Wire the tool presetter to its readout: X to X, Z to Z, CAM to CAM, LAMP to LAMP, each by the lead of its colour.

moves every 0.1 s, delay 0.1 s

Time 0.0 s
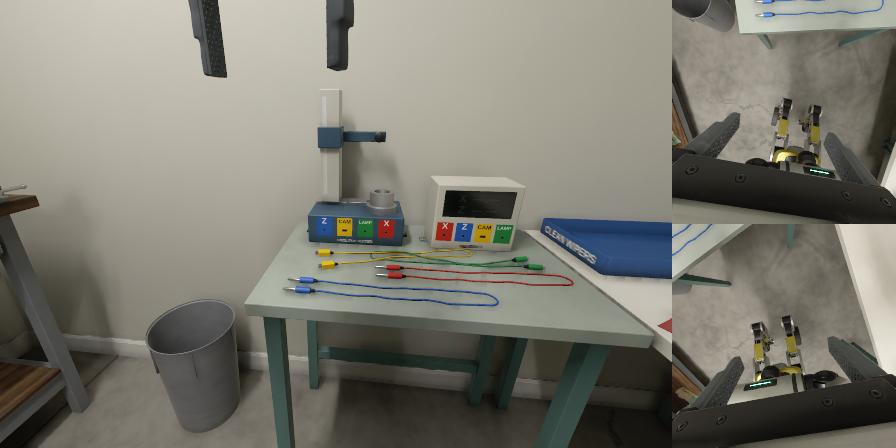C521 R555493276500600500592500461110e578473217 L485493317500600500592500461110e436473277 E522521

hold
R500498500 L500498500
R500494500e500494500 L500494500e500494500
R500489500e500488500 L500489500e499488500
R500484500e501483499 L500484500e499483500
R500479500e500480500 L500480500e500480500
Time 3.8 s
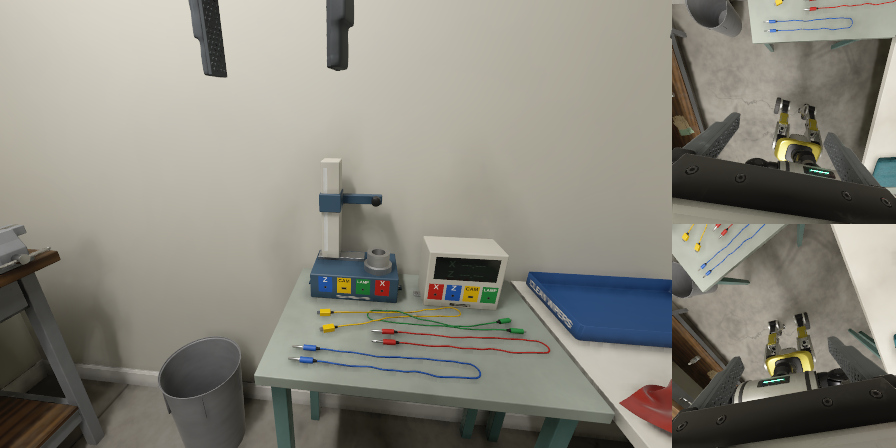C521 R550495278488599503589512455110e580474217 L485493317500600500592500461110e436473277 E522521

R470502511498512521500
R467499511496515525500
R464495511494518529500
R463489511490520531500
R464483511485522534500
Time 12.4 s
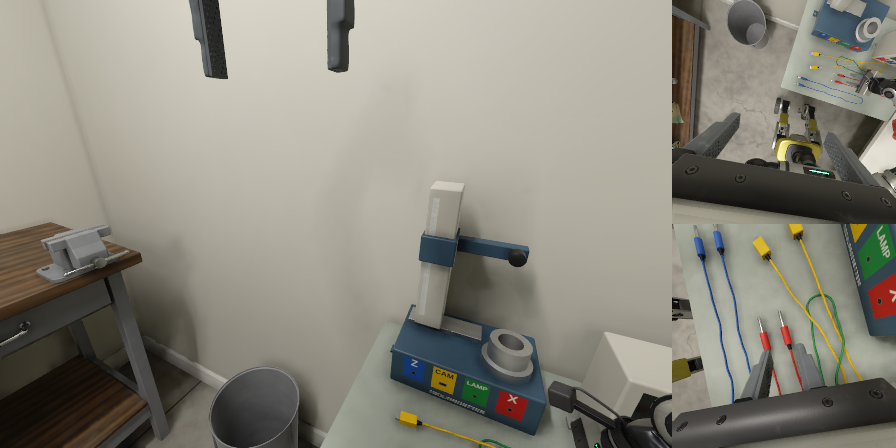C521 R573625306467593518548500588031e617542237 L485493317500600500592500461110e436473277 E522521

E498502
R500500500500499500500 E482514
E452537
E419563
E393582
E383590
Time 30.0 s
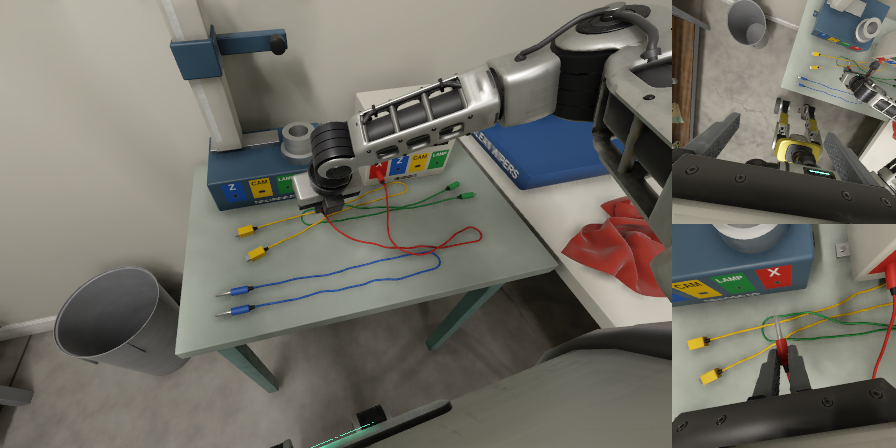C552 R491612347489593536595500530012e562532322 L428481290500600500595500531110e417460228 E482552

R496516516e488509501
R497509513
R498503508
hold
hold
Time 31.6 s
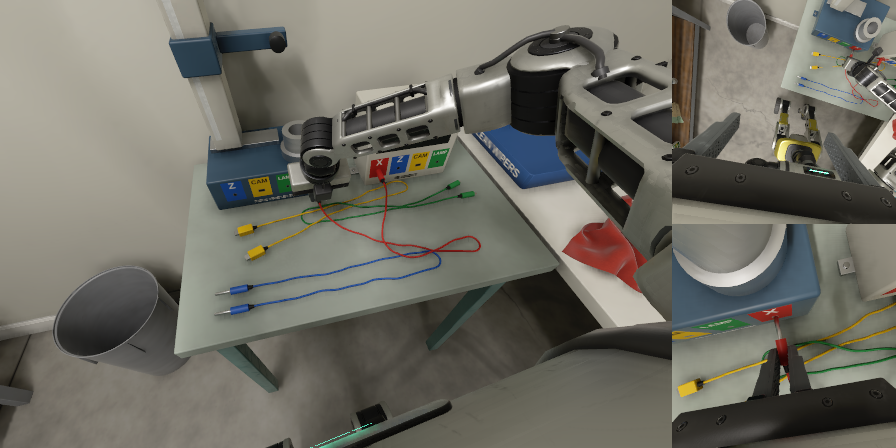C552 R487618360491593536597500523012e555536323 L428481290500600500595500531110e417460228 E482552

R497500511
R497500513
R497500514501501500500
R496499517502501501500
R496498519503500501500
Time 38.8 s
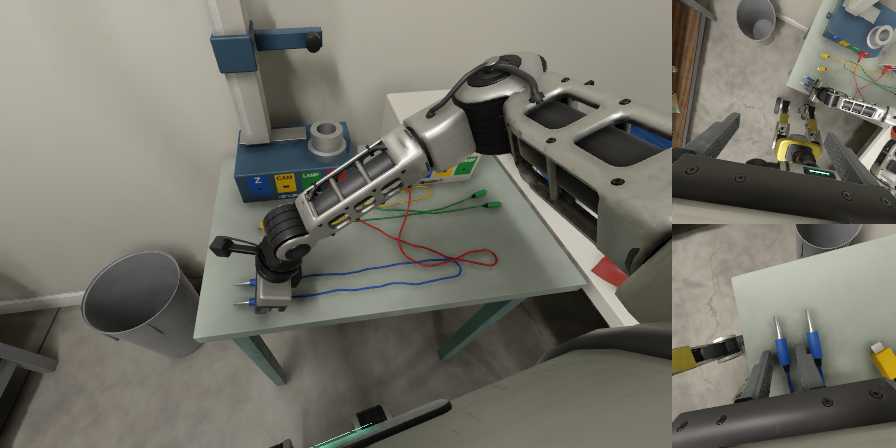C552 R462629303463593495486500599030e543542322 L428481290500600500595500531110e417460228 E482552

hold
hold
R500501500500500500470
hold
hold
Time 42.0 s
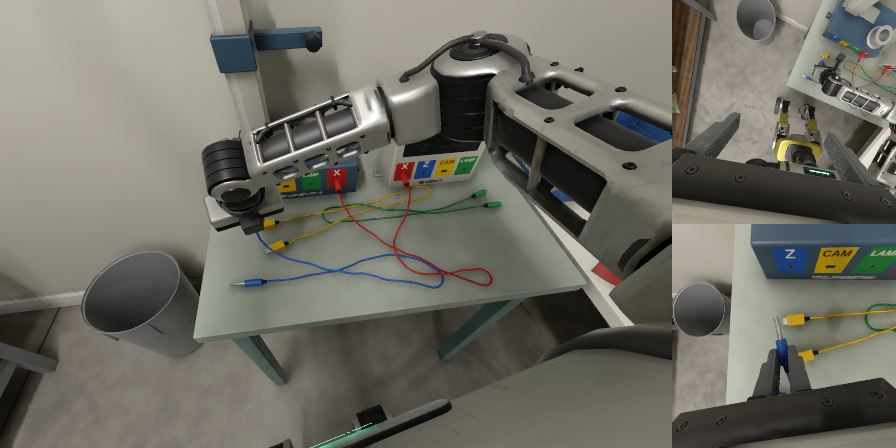C552 R458610335487593535594500535012e534538321 L428481290500600500595500531110e417460228 E482552

R498515521500514501500e487509495
R497520521500508501500e488510495
R497516519501504500500
R499510514
R499503508
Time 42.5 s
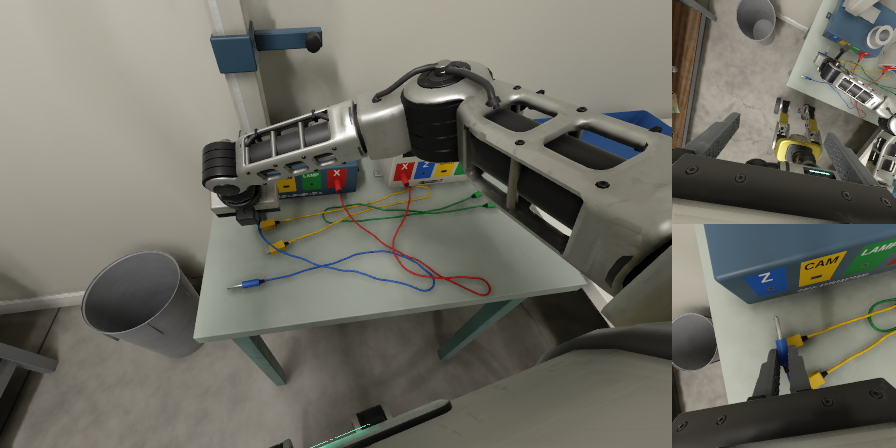C552 R457618346495593537599500513012e527543318 L428481290500600500595500531110e417460228 E482552

hold
hold
hold
R499500507
R498501514499500500500
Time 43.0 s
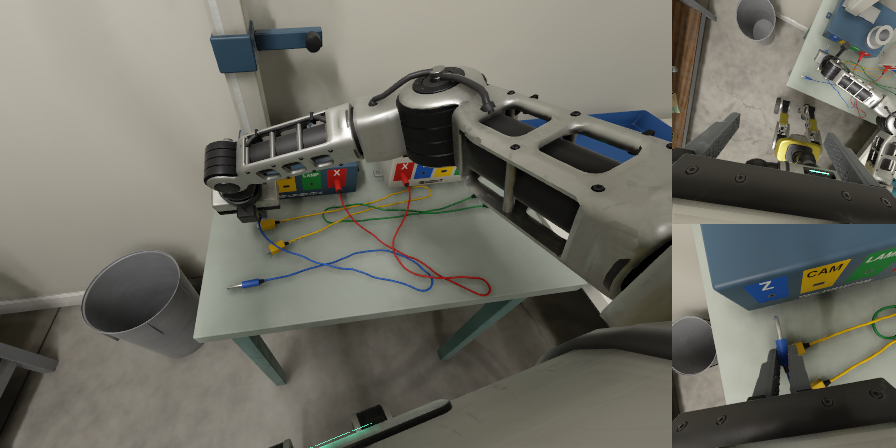C552 R456619348495592538599500514012e526543318 L428481290500600500595500531110e417460228 E482552

R498501513
R499500510
R499499508
R499500506
R499500505
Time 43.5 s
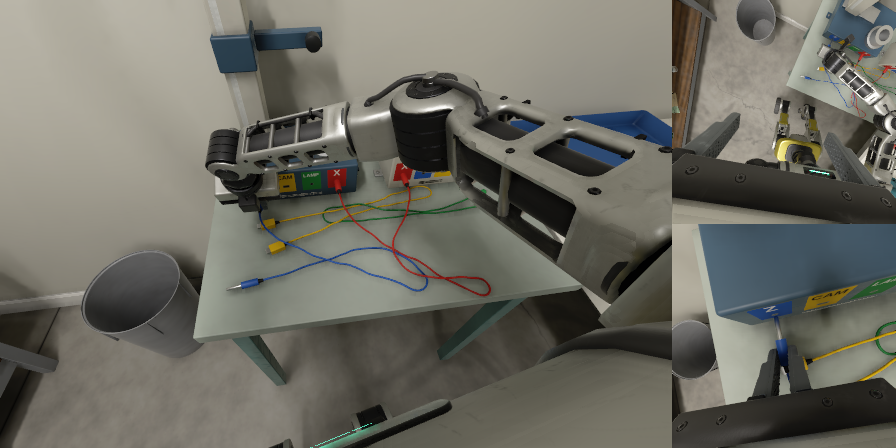C552 R456619355495593537599500514012e525544317 L428481290500600500595500531110e417460228 E482552

R499500505
R499500508
R499500511
R498500512
R498499515502500500500
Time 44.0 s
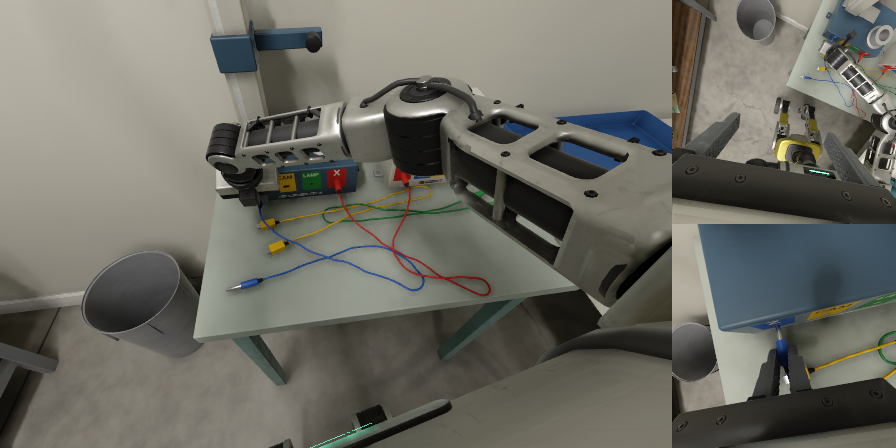C552 R455619358495593536599500513012e523545316 L428481290500600500595500531110e417460228 E482552

R497499519503500501500
R497498523504500501500
R497498524506500501500
R497497523507499502500
R498497519
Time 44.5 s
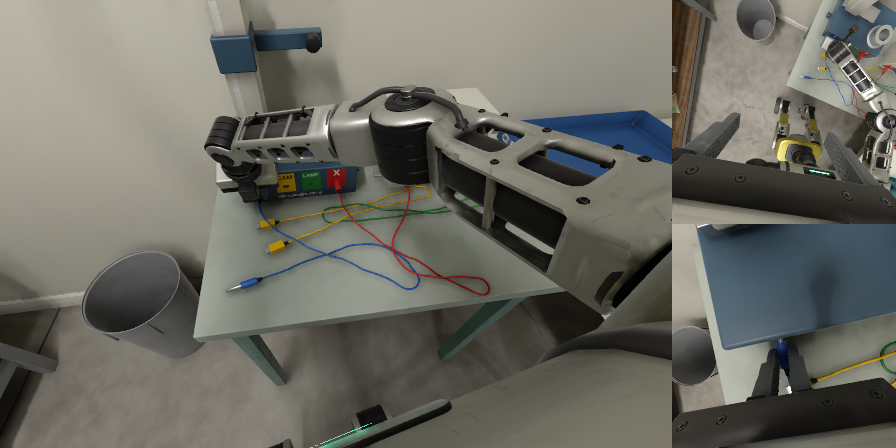C552 R454620363497593536599499513013e519547315 L428481290500600500595500531110e417460228 E482552

R498497514505500502500
R499498506503500501500
R500498499501500501500
R501499497
R501499495e503495503
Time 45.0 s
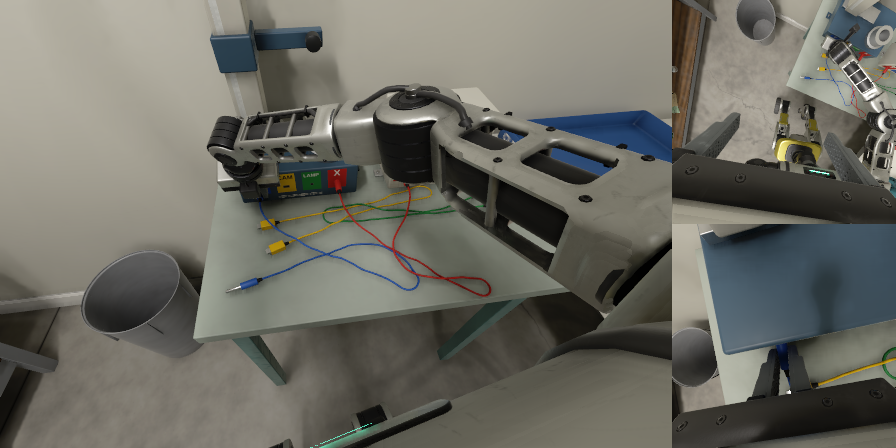C553 R455620363495593537599500514013e520546314 L428481290500600500595500531110e417460227 E482552

R500499495500500500500
hold
hold
R501499495500500499518
hold
hold
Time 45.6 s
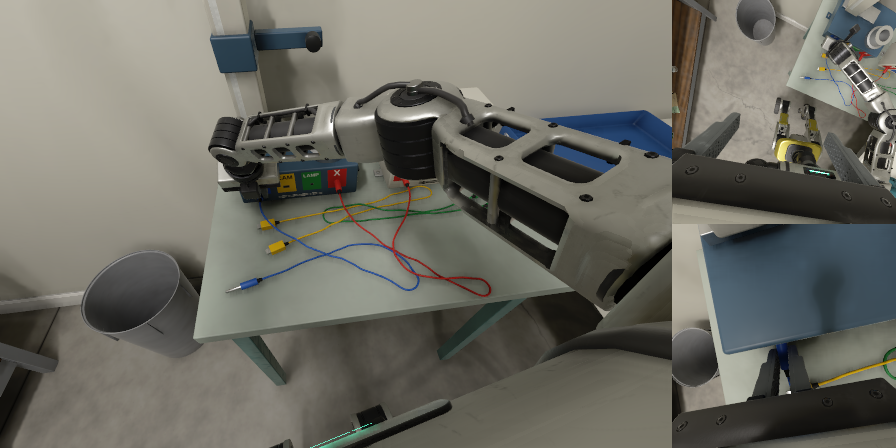C553 R455620363494593537599501514013e521546315 L428481290500600500595500531110e417460227 E482552

hold
R500499500
R500492497
R501484493500499500500
R501482488500494500500
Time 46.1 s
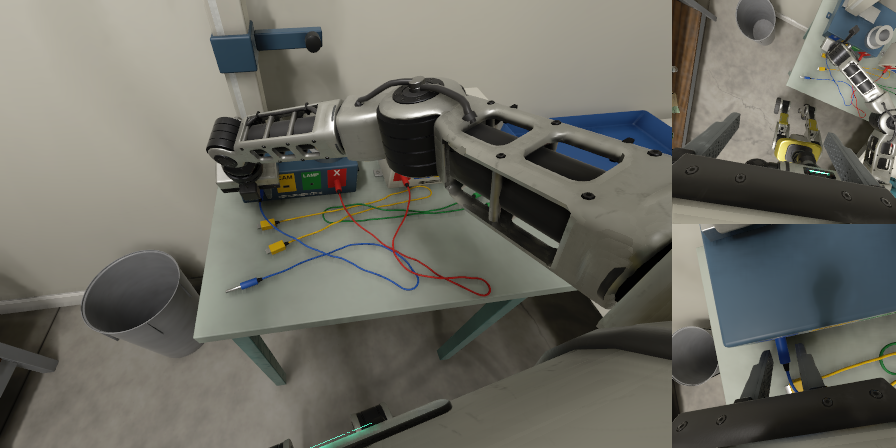C553 R455618361495593537599500514031e521544316 L428481290500600500595500531110e417460228 E482552

R502485485500488500500
R502490484500484500500
R502495484499483500500
R501498485499482500500
R501498486500482500500
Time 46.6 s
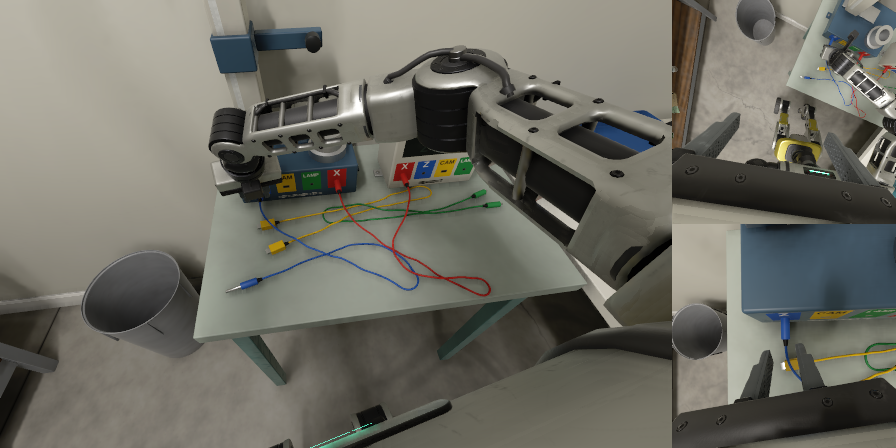C552 R456611354487593535594500535031e531540320 L428481290500600500595500531110e417460228 E482552

R502499485500482500500e514494504
R502499485500482500500
R502500485500482500500
R502500485500482500500
R502500485499482500500
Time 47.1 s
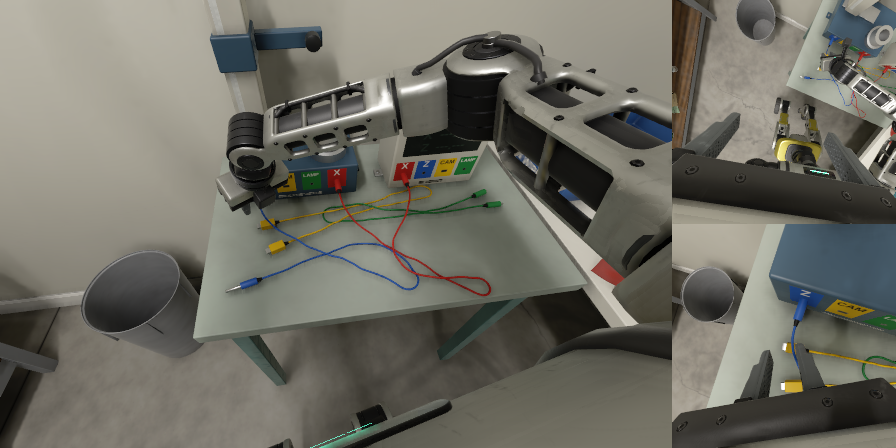C552 R456610345476593529576500565031e538537322 L428481290500600500595500531110e417460228 E482552

R502500485499482500500
R502500485500483500500
R502500485500483500500
R502500485500482500500e507496501
R502500485500482500500
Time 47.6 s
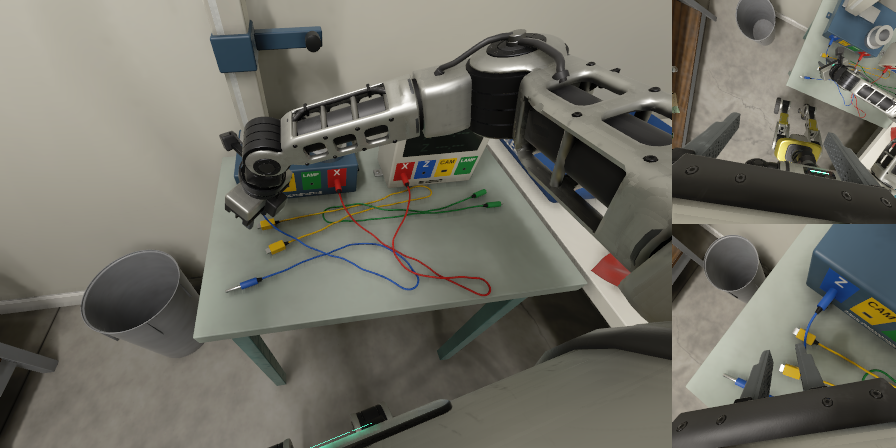C552 R458610337468593519550500586031e544537323 L428481290500600500595500531110e417460228 E482552

R503500485500482500500
R503501484500482500500
R503501484500482500500
R503501484499482500500
R503502485500482500500
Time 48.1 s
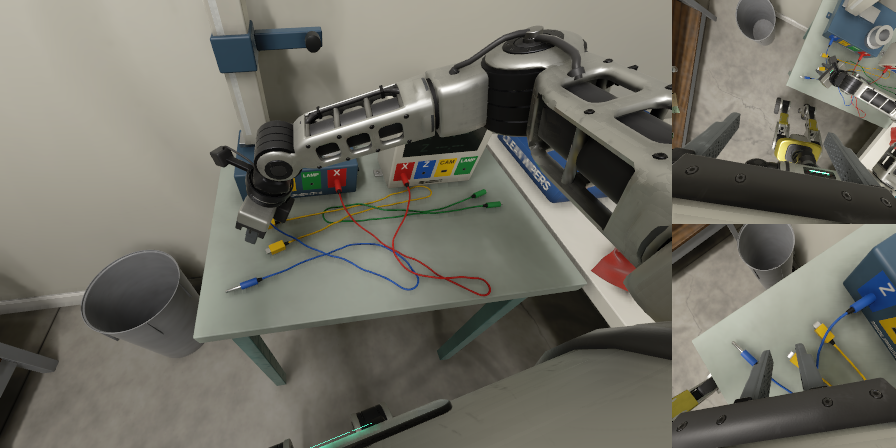C552 R459611329463593507518500598031e548537323 L428481290500600500595500531110e417460228 E482552

R503503485500482500500
R503503484500482500500
R504503484500482500500
R504504484500482500500e500500500
R503504485500483500500
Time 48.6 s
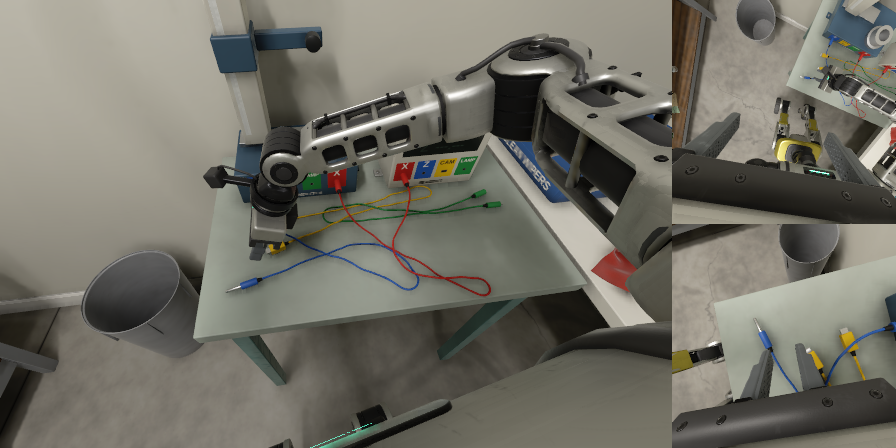C552 R461612320463593494484500599031e550539323 L428481290500600500595500531110e417460228 E482552

R502502488500486500500
R502502492500490499500
R501501496
R500500499500499500500
R500500500
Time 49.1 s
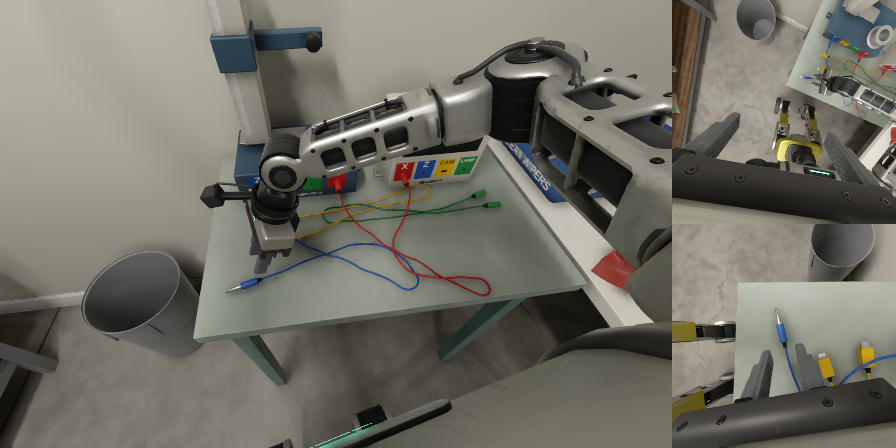C552 R462613315465593486463500593031e549539323 L428481290500600500595500531110e417460228 E482552

hold
R500501500
R498507499
R495514497500499500500
R492521496
R490526495500499500500
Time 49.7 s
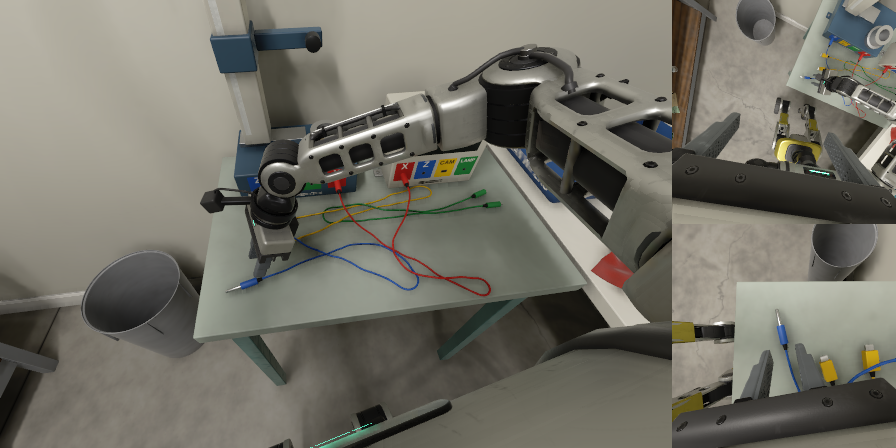C552 R461616314465593486462500593031e548541322 L428481290500600500595500531110e417460228 E482552

R491524495
R492519496
R495513498
R497509499
R498505500
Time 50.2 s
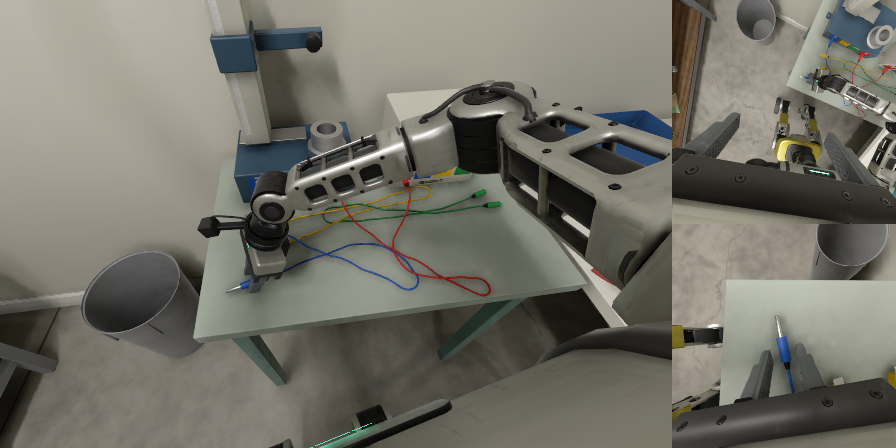C552 R457627312465593485461500592031e542548320 L428481290500600500595500531110e417460228 E482552

R499503500
hold
R499502500500500500469
hold
hold
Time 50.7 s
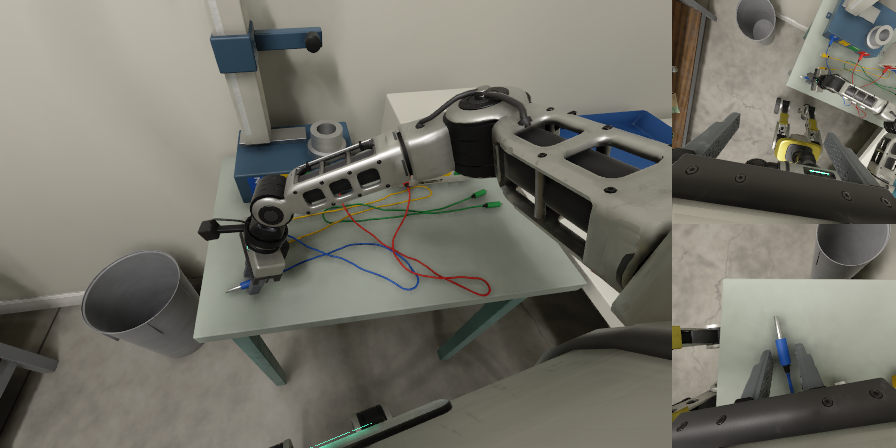C552 R456629312465593485461500592016e541549320 L428481290500600500595500531110e417460228 E482552

hold
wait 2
R500495500e500493502
R502487500500501500500
R506478503500504500500
R513474506500507500500
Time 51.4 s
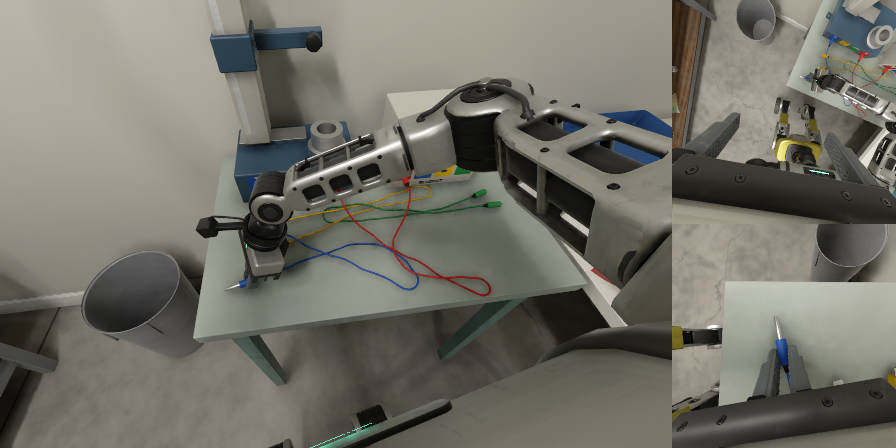C553 R456626312465593486462500592012e542547321 L428481290500600500595500531110e417460228 E482552

R523474511500512500500
R531476515500517500500
R534479516499519500500
R533484515499519500500e535485498
R532489515500519500500e532487496
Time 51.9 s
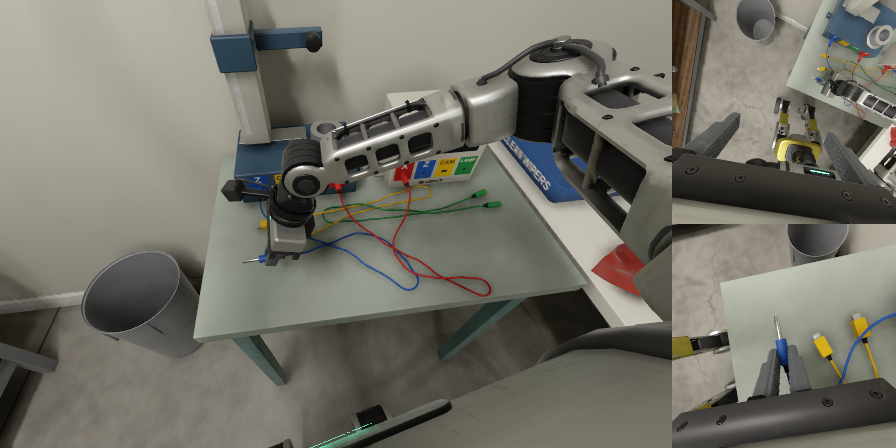C552 R469613318463593495486500599012e558538322 L428481290500600500595500531110e417460228 E482552

R532492515500518499500
R532496515500518499500
R532499515500519500500
R532500514500519500500
R532500514500519500500
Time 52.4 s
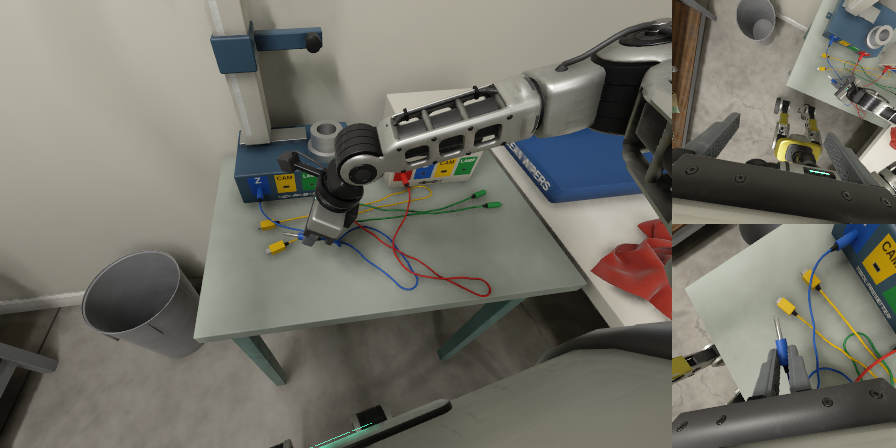C552 R487609326463593508521500598012e575534319 L428481290500600500595500531110e417460228 E482552

R531500514500519500500
R531500515500518500500
R532501515500518499500e520496489
R533501514500519499500
R532500514500519500500
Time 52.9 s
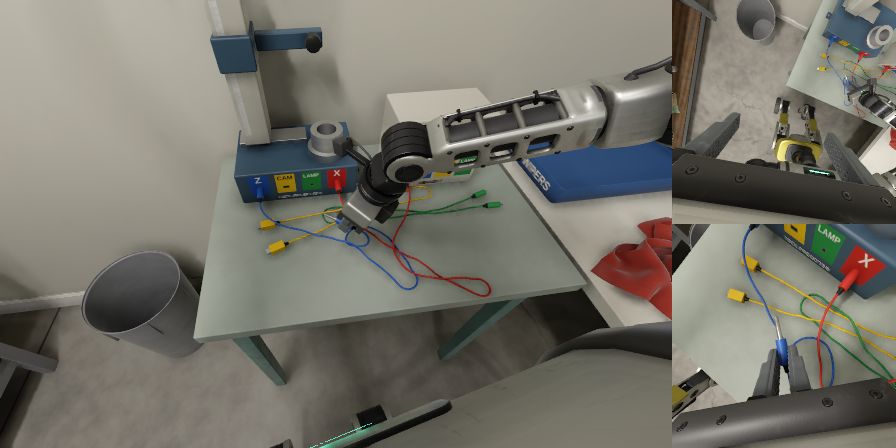C552 R504609334468593520554500584012e589534312 L428481290500600500595500531110e417460228 E482552

R533500514500519500500
R535501515500519500500
R537502516500518500500
R539502516500518500500
R540502517500519499500
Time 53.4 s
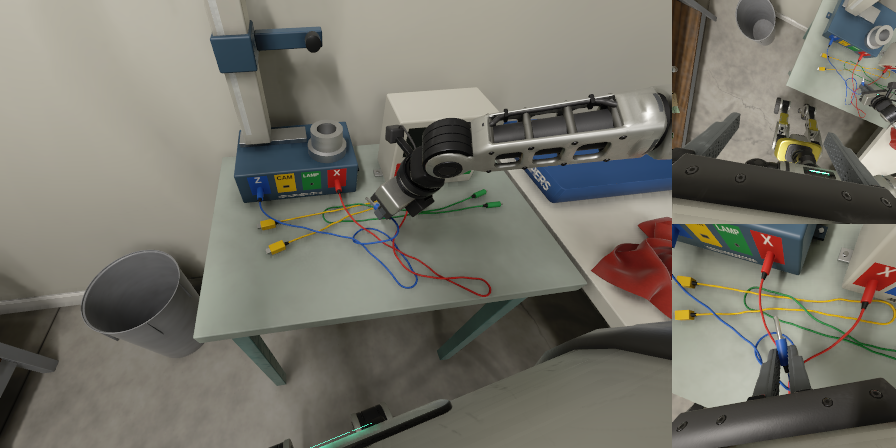C552 R523610342477593530580500560012e600534304 L428481290500600500595500531110e417460228 E482552

R541503517500519499500
R541503517500519500500e513496486
R542505518500519500500e511495488
R540507520500518500500
R529515520500513500500
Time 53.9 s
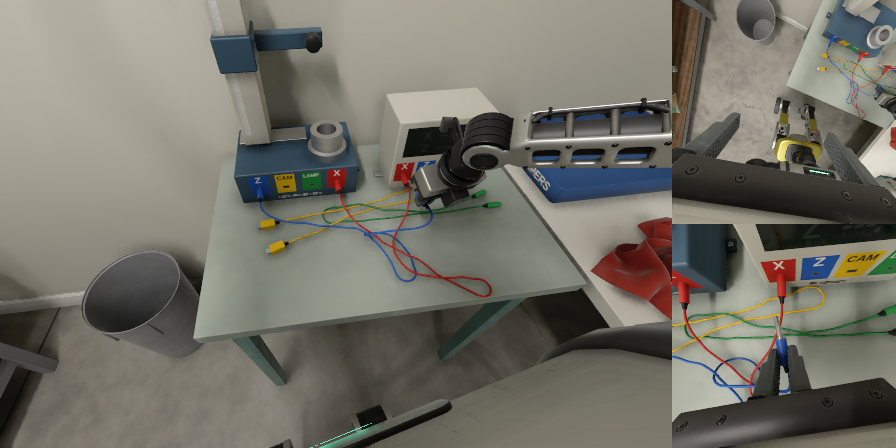C552 R546611351490593536596500528012e608533296 L428481290500600500595500531110e417460228 E482552

R517520520500508499500
R506517518500504499500
R500509514
R499503508
hold
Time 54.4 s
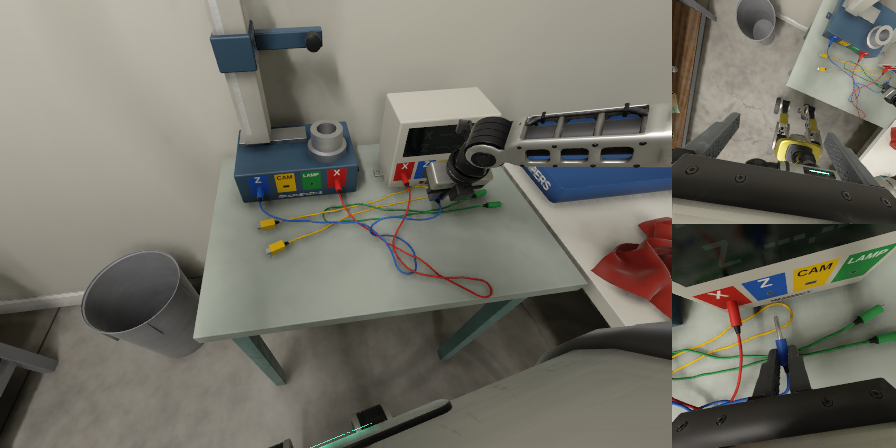C553 R554619361495593537599500513012e605535298 L428481290500600500595500531110e417460228 E482552

R499500500
hold
hold
hold
hold
R499500506
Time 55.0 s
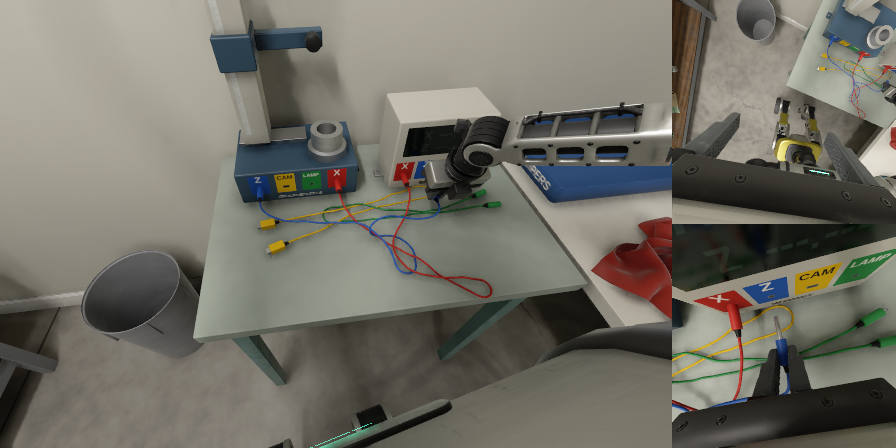C552 R554619362495593537599500514012e605535299 L428481290500600500595500531110e417460228 E482552

R498500512
R498499513
R499499510
R499499508
R499500506
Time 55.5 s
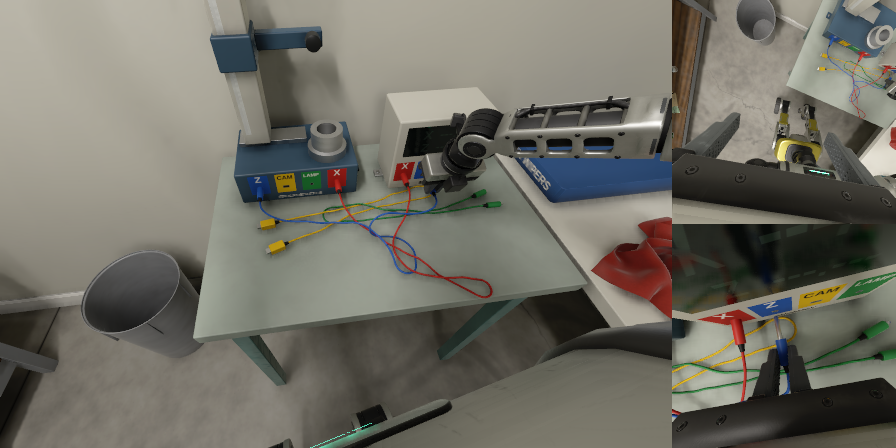C552 R553619367495593537599500514012e602535301 L428481290500600500595500531110e417460228 E482552

R499500505
R499500505
R499500507
R498500511501500501500
R498500513
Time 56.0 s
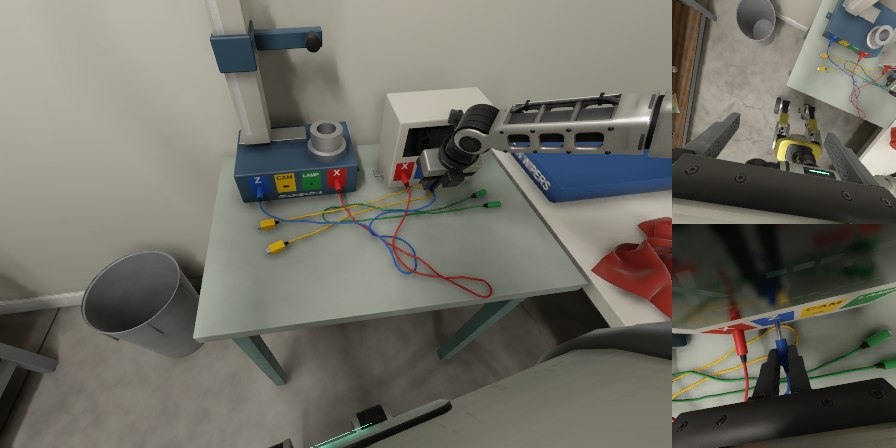C552 R553619371495593537599500513012e600536303 L428481290500600500595500531110e417460228 E482552

R497500514
R497499517502500500500
R497498521504500500500
R497498523505500501500
R497497521506500501500
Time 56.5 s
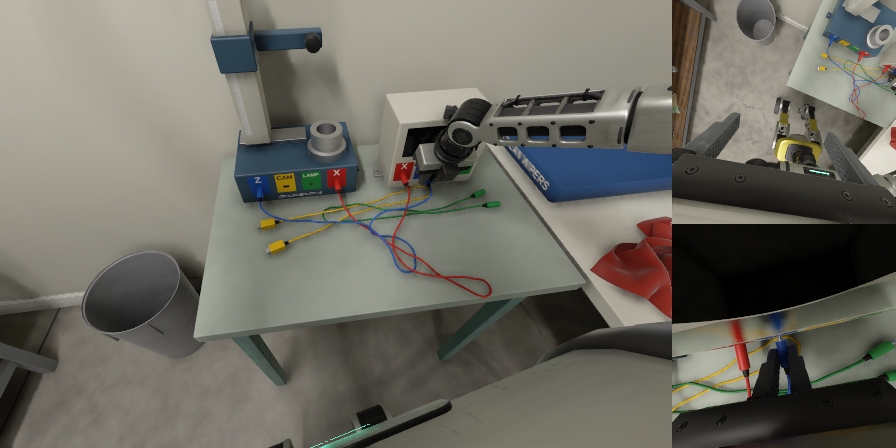C552 R552620376496593536599499513014e597537307 L428481290500600500595500531110e417460228 E482552

R497496517
R498496513
R499497504503499501500
R500497498501499501500e504496497
R500498495500500500500e503495498
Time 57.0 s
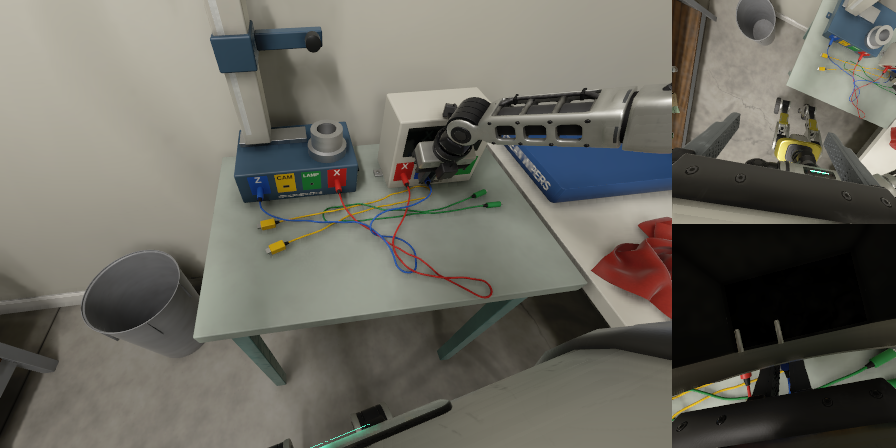C553 R552620377495593537599500513013e596537306 L428481290500600500595500531110e417460228 E482552

R500498494500500500500
hold
R500498494
hold
hold
R500498493500500500518
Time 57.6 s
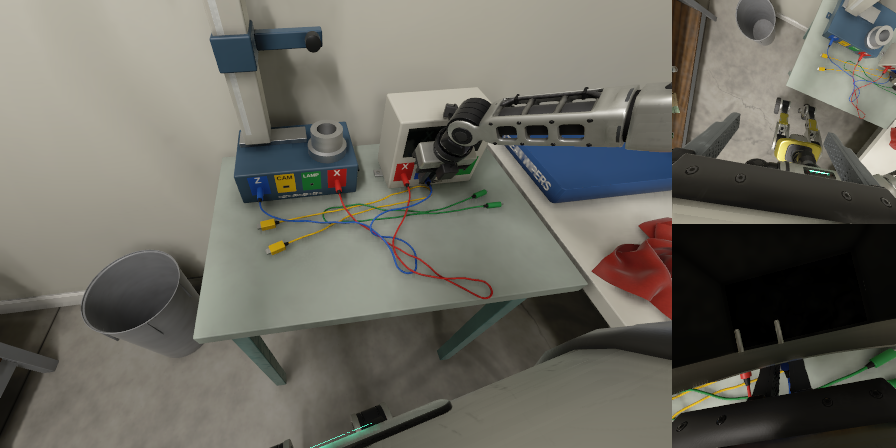C553 R552620376495593537599500513013e596536306 L428481290500600500595500531110e417460227 E482552

hold
hold
hold
R500496499
R500487495500499500500
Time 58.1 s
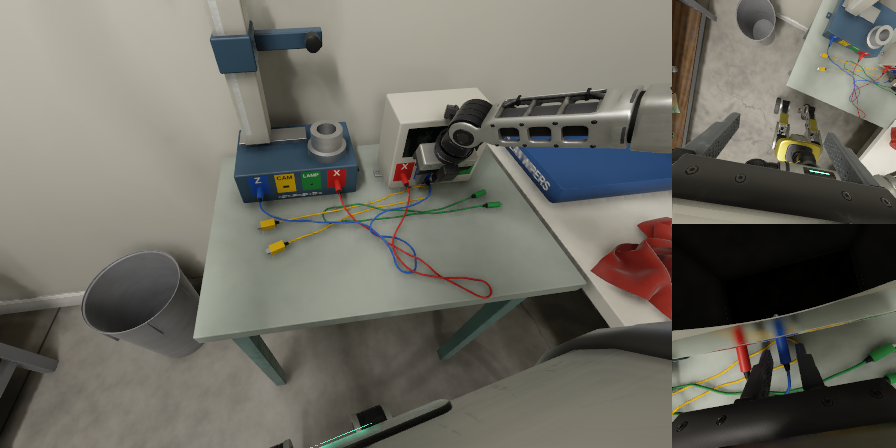C553 R552619375495593537599500513031e597536306 L428481290500600500595500531110e417460228 E482552

R494482492500496500505
R484483490500490500500
R475487489500486500500
R470492491500483500500
R467497492499481500500
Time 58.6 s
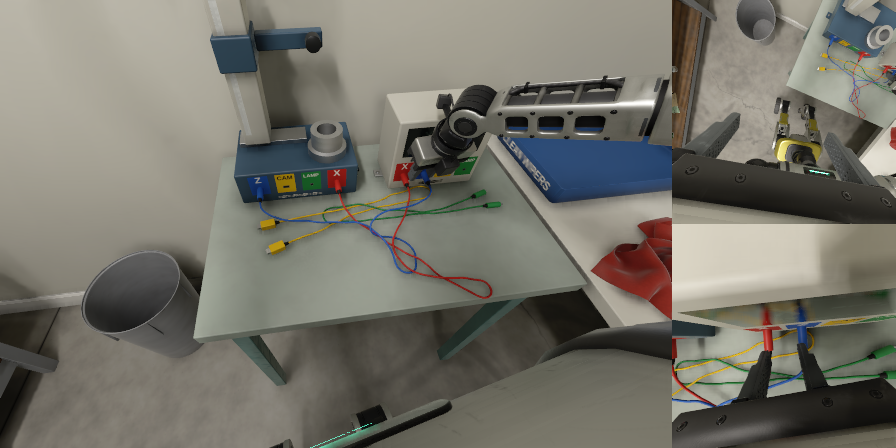C552 R544611370489593536596500529036e599534304 L428481290500600500595500531110e417460228 E482552

R466499493499481500500
R467500492500482500500e489498509
R467499491500482500500e487497510
R467499491500481500500
R467499491500481501500
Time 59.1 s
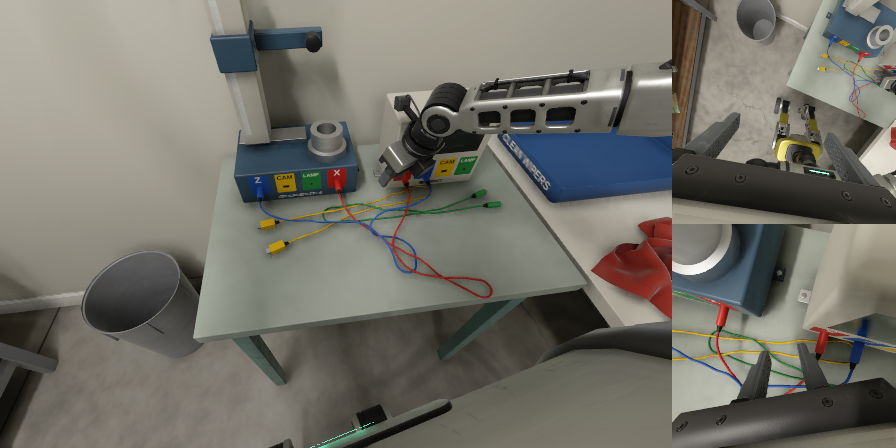C552 R526610366478593530579500561036e593533309 L428481290500600500595500531110e417460228 E482552

R468500491500481500500
R468500491500482500500
R468500490500482500500
R468500489500481500500
R468500490500481500500e481500509
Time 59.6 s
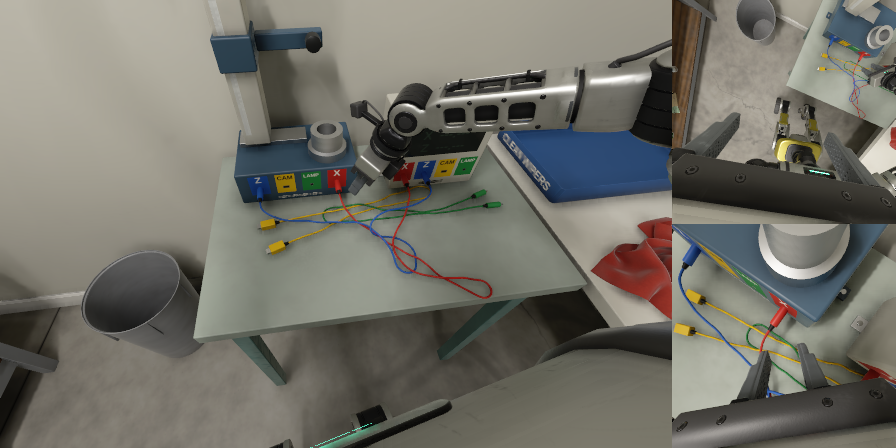C552 R508610361469593520553500585036e585535314 L428481290500600500595500531110e417460228 E482552

R469500490500482500500e480499509
R468500490500482500500
R468501490500481500500
R468501491500481501500
R469502492500482500500
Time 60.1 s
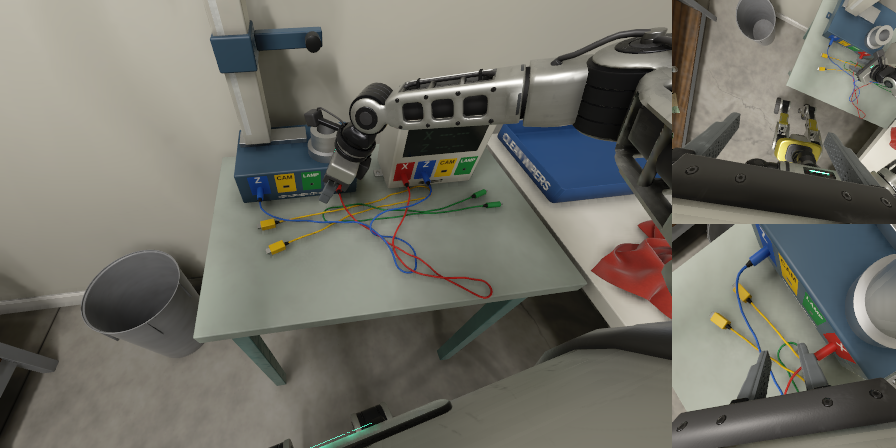C552 R491611355464593508520500598036e573536319 L428481290500600500595500531110e417460228 E482552

R469503493500482500500
R469504494500481500500
R468503495500481500500
R469504494500481500500e465506502
R473503495500484500500
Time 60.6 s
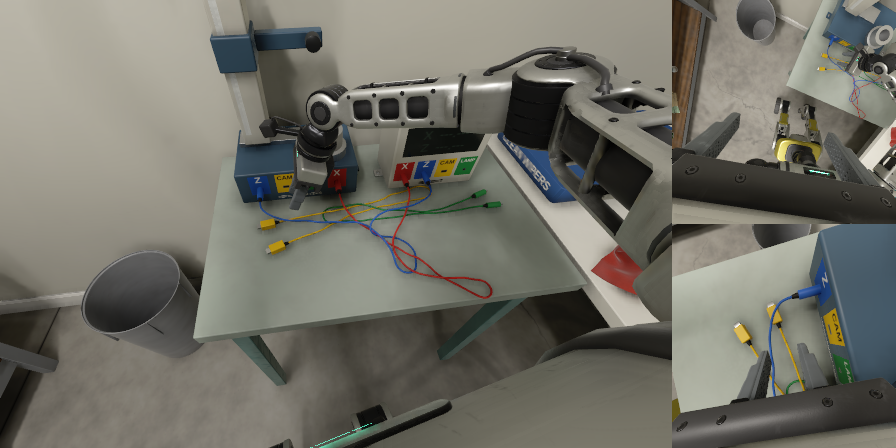C552 R474612352463593494485500599036e557541322 L428481290500600500595500531110e417460228 E482552

R480502496500488500500
R488501498500493501500
R495501499
R499500500501500500500
hold
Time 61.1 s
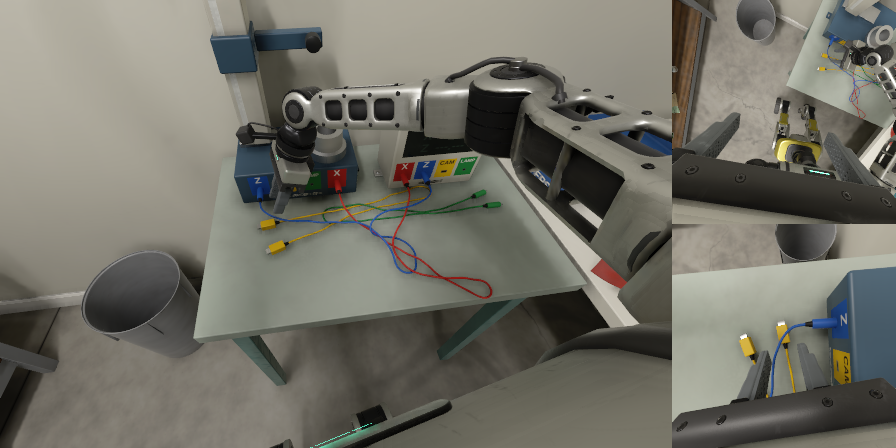C552 R466613350464593488470500595036e546544322 L428481290500600500595500531110e417460228 E482552

hold
R509500503500503500476
R518503505500507500500
R520513505500509500500
R516524504500509500500
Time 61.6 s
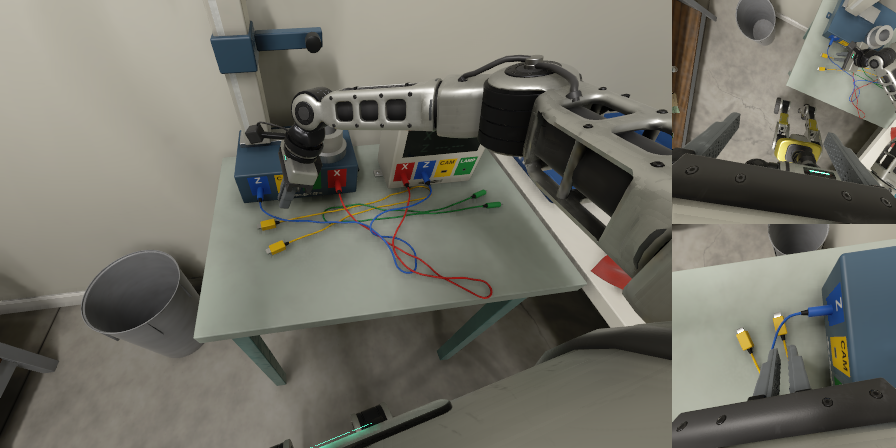C552 R471614352464593491476500597012e550543322 L428481290500600500595500531110e417460228 E482552

R506528502500506500500
R496526500e489511498
R492519498
R495512499500500500500
R498508499
